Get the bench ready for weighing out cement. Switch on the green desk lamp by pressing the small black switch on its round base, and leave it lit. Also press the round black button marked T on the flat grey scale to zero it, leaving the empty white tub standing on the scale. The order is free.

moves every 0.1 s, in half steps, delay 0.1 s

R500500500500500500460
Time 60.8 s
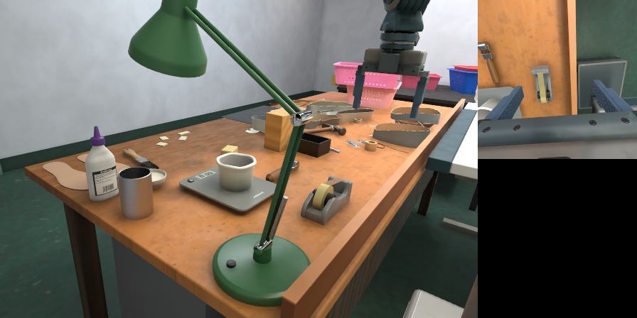C520 R580532421500600500578500438110e594461335

R484504491497496500460
R463508477489488502460
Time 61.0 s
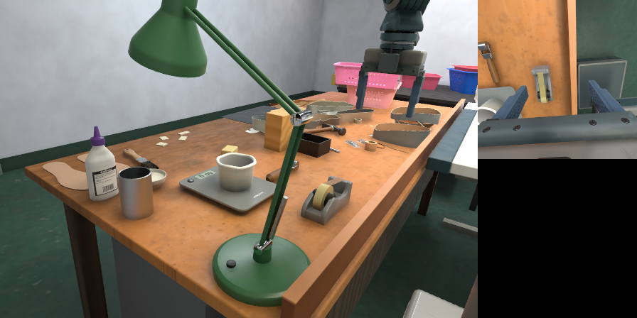C520 R579532420499600500579500438070e594461335

R435516460482480504460
R413522449478474506460
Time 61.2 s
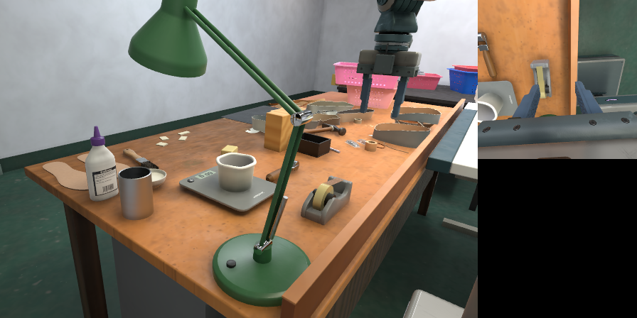C520 R573534416499600493583497444030e593461335

R404528442476472509470
R399532441474472511500
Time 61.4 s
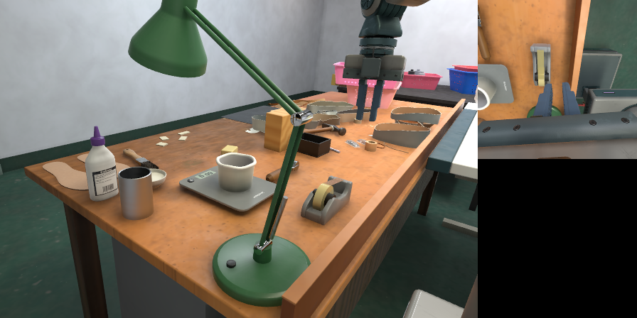C520 R563536410497599485588495453000e590462337

R402538443475472513500
R404540444475472513500
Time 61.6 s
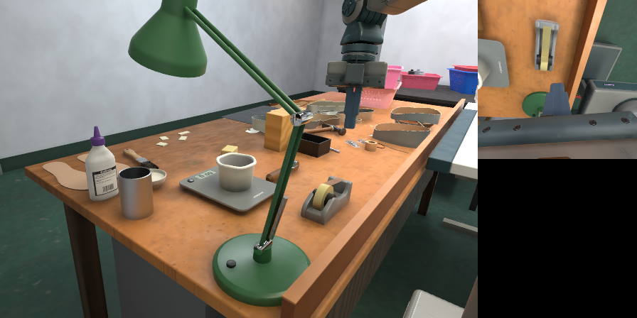C520 R553540404495597476592495462000e588464339

R408544442475472516500
R407546444477472517500
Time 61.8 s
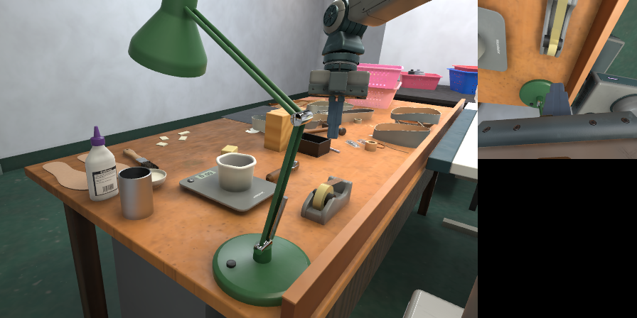C520 R543545399493594467596497472000e585466342

R410548444477472517500
R411548442478472519500
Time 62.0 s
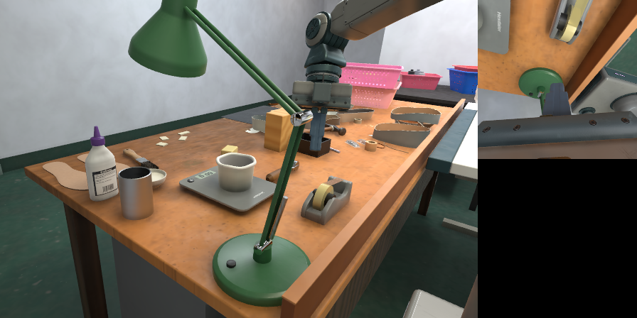C520 R534550393491590458598501482000e583469346

R412550441478472519500
R416550439479470517500
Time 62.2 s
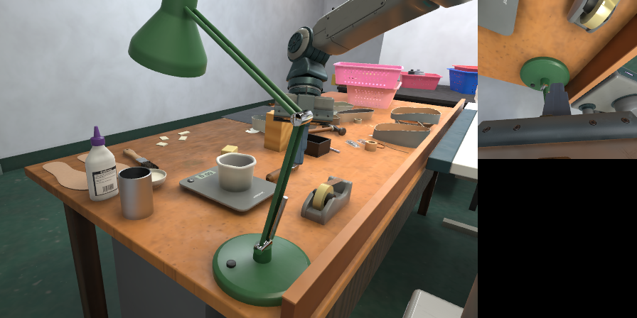C520 R525555387490586451599507492000e579472349

R417550437481468515500
R419550435482468514500
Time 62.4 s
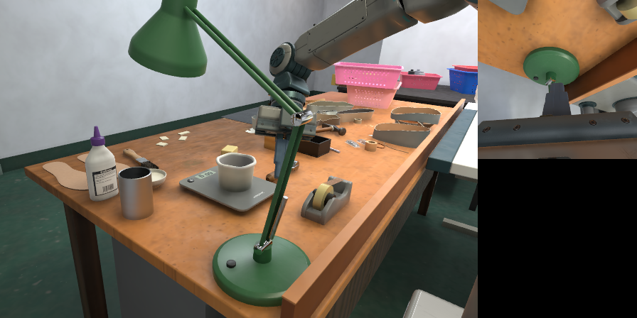C520 R517560380492582443599512503000e575477353

R424544437486470512500
R434538442488472509500
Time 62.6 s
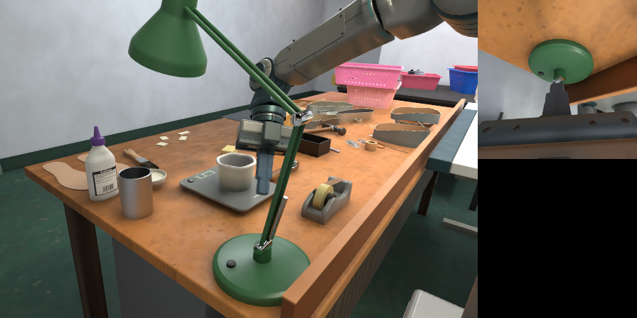C520 R508565373495578438598516513000e570481356

R448528450492476507500
R461520462494480505500
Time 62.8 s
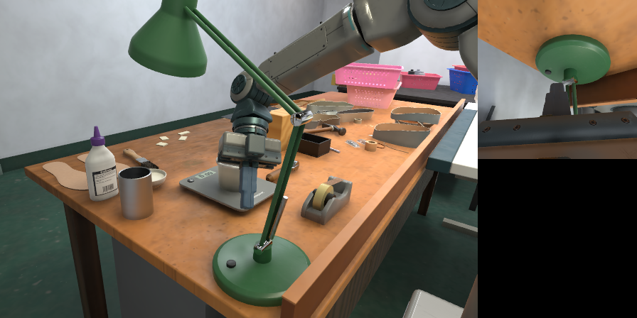C520 R503568368499576435596519521000e566485357

R477512477496488502500
R490504490
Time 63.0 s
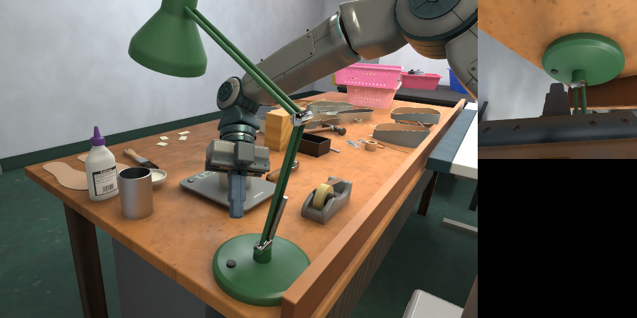C520 R500570365502575434594520526000e563487358

R498500496500498500500
hold
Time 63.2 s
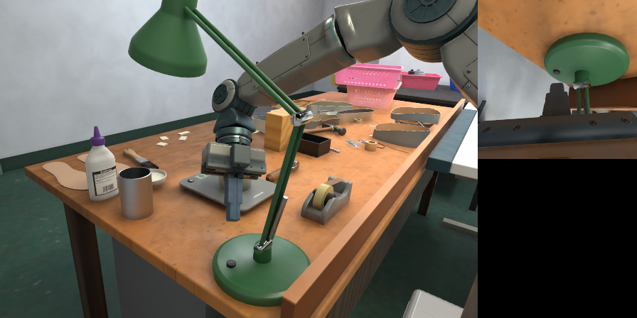C520 R500570365502575434594520526000e563487358

hold
R500504490499498502500
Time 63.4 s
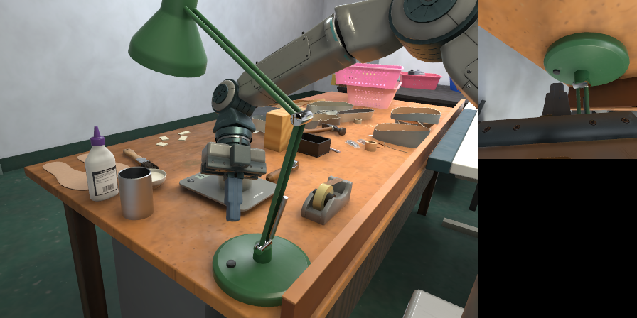C520 R500570365503575434594520527000e563487358

R499512474499496502500
R496522459498492503500
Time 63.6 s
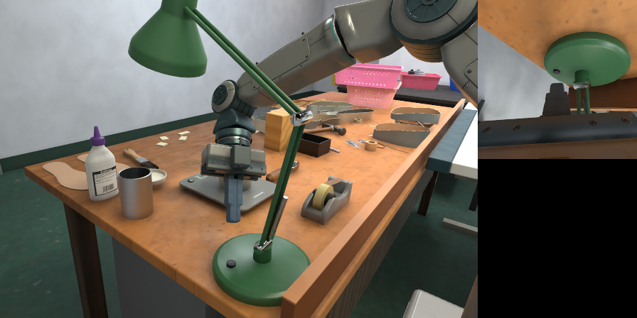C520 R500571363503575434594521528000e563487357

R496528449496488505500
R496528452496486505500
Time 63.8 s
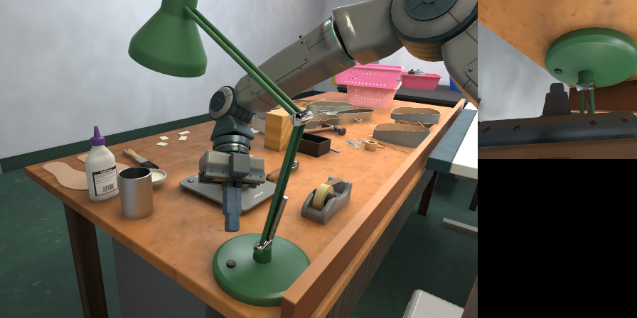C520 R499574358504574433592523531000e562487357

R498526460499488504500
R498526476500492503500
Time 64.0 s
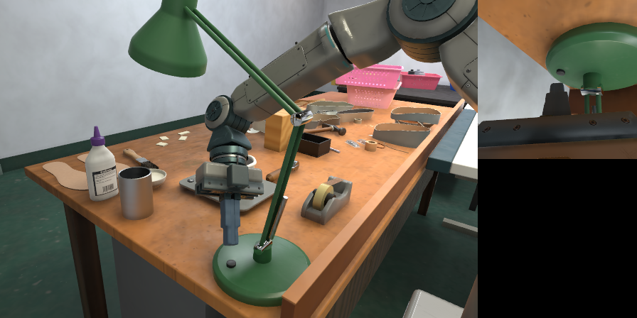C520 R499576353506574433590525535000e561487357

R501526488
R501526498
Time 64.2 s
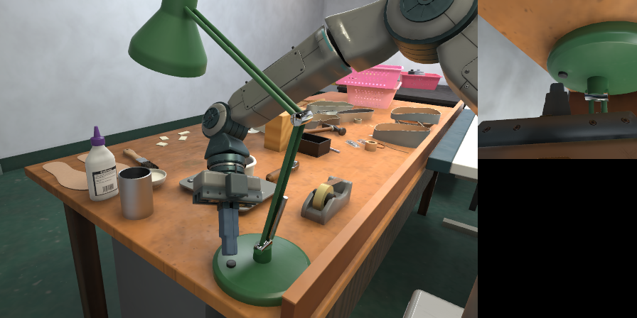C520 R499579352507574433590525537000e560488357

R500524500
R500518500
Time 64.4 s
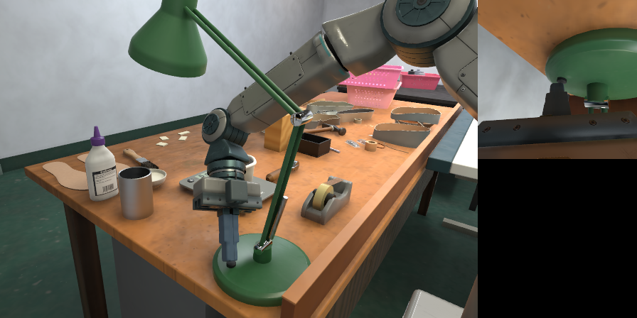C520 R499581352507574433590525537000e560489357

R500510500500500500500
hold
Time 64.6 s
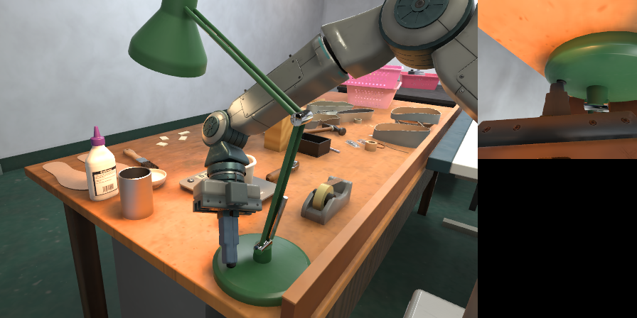C520 R499581352507573432590525537000e559490358

hold
R500486500
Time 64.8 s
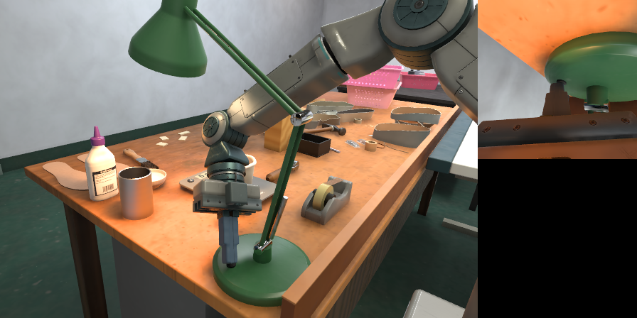C520 R499581352507573432590525537000e559490358

R501468506502500501500
R505464534508500509500
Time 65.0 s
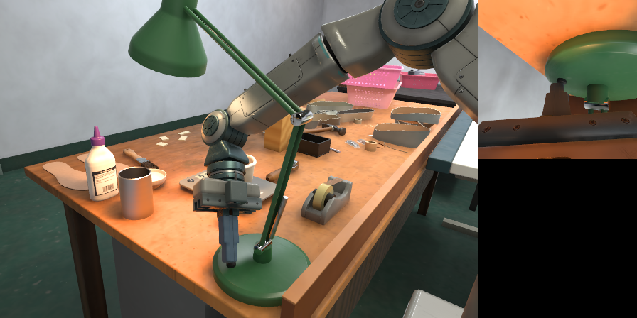C520 R499579352507573432589525537000e560488357

R510478566514498518500
R507484593519496525500
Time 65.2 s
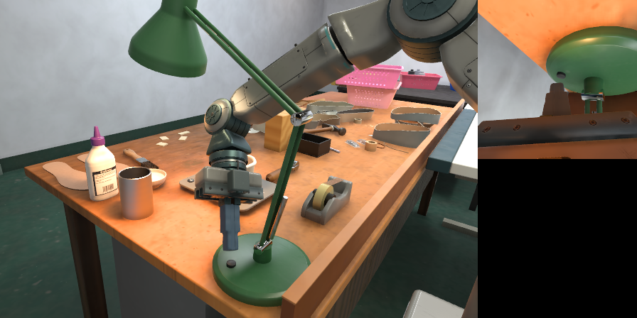C520 R500576358503577436588529539000e563487357

R498480604524494528500
R486474607525490529500
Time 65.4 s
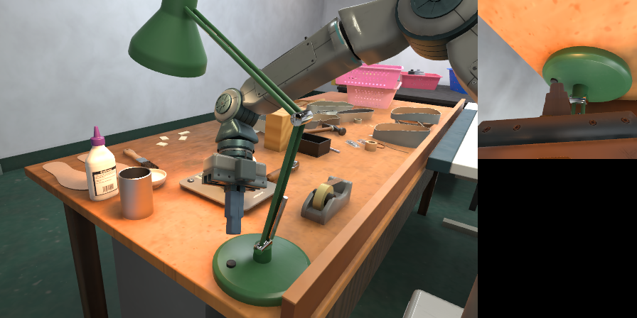C520 R500574369497582442584534543000e566486358

R477472606527488528500
R468472601528484526500
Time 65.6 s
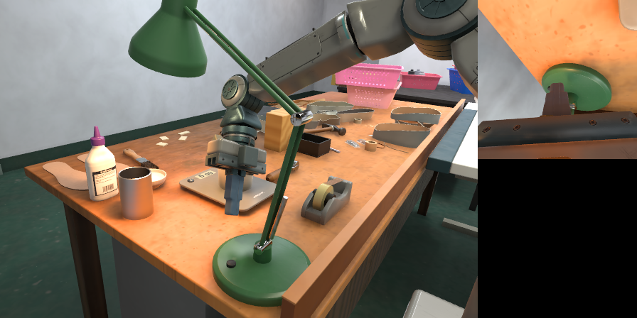C520 R497571380490586450578538550000e567487360

R460470595529482525500
R454472590529482522500
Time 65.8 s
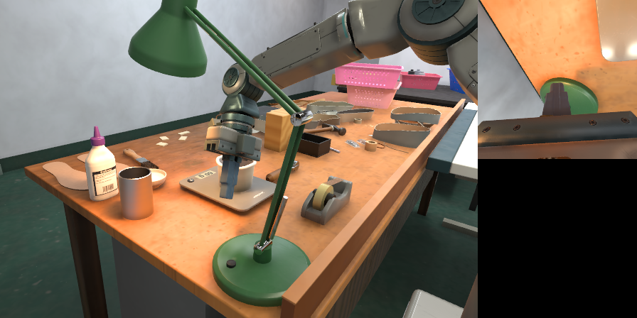C520 R495569388486589456573539556000e567488361

R451476591530482520500
R449480590531482519500
